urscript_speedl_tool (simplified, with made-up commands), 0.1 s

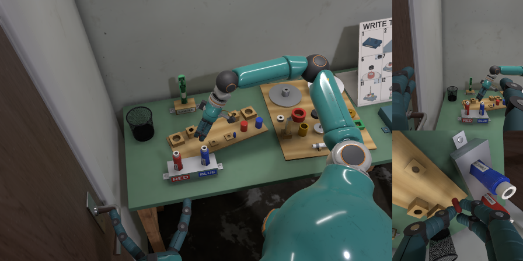R -42 949 772, -41 89 -17, -21 -28 -94, 1, tips 0 -10 146, 12 11 148, -12 5 145. L -129 640 320, -18 -11 98, 98 3 19, 126, tips 0 75 145, 12 -74 147, -12 -74 147. Base. Camera 1068, -5 77 64, 100 6 0

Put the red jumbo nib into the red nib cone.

right: speedl(in_tool([-0.125, 0.197, -0.011, -0.05, 0.03, 0.03]), a=5)
right: rq_move(255)
right: set_thumb([0.000, 0.000, 0.000])
right: set_index([0.000, 0.000, 0.000])
right: set_middle([0.000, 0.000, 0.000])
left: speedl(in_tool([0.000, 0.000, 0.000, 0.00, 0.00, 0.00]), a=5)
left: rq_move(0)
left: set_thumb([0.000, 0.000, 0.000])
left: set_index([0.000, 0.000, 0.000])
left: set_middle([0.000, 0.000, 0.000])
set_base([0.000, 0.000, 0.00])
